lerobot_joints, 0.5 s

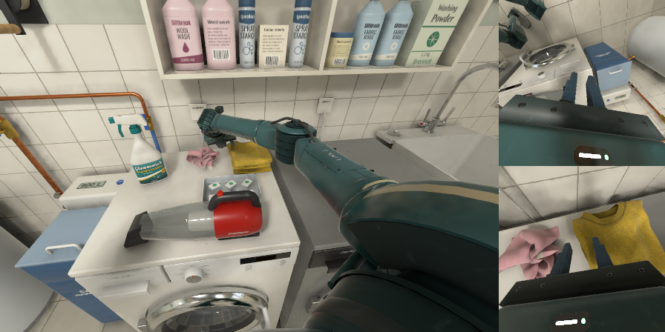R joints 82 29 -86 45 -135 72 56, 706 -408 92, 41 -51 -75, -58 -78 22, 39. L joints 124 52 -96 121 108 -94 12, 381 191 269, 19 2 -98, 83 53 17, 18. Torso joints 389. Base. Head -38 36. Camera 98 -54 483, 64 -50 -59, -62 -79 0
{"right_j1.pos": 81.9, "right_j2.pos": 29.2, "right_j3.pos": -85.8, "right_j4.pos": 44.9, "right_j5.pos": -134.8, "right_j6.pos": 71.6, "right_j7.pos": 56.2, "right_grip.pos": 35, "left_j1.pos": 123.7, "left_j2.pos": 51.8, "left_j3.pos": -95.7, "left_j4.pos": 121.3, "left_j5.pos": 107.7, "left_j6.pos": -94.2, "left_j7.pos": 11.6, "left_grip.pos": 17, "t1.pos": 389.1, "forward.pos": 0.0, "left.pos": 0.0, "turn_left.pos": 0.0, "pan.pos": -38.0, "tilt.pos": 36.1}

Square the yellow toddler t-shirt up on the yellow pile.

{"right_j1.pos": 80.6, "right_j2.pos": 29.5, "right_j3.pos": -87.5, "right_j4.pos": 46.1, "right_j5.pos": -136.5, "right_j6.pos": 70.3, "right_j7.pos": 54.7, "right_grip.pos": 33, "left_j1.pos": 123.7, "left_j2.pos": 51.8, "left_j3.pos": -95.7, "left_j4.pos": 121.3, "left_j5.pos": 107.7, "left_j6.pos": -94.2, "left_j7.pos": 11.5, "left_grip.pos": 17, "t1.pos": 389.1, "forward.pos": 0.0, "left.pos": 0.0, "turn_left.pos": 0.0, "pan.pos": -37.9, "tilt.pos": 36.1}
